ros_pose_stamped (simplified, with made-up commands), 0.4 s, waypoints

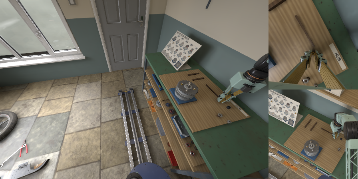R 833 176 38, 0 0 -100, 47 -88 0, 13. Camera 25 272 647, 38 52 -77, 81 -59 0
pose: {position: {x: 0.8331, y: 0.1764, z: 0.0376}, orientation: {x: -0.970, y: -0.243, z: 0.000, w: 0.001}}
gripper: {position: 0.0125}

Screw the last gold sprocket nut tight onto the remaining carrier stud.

pose: {position: {x: 0.8305, y: 0.1795, z: 0.0496}, orientation: {x: -0.966, y: -0.257, z: 0.000, w: 0.001}}
gripper: {position: 0.0089}
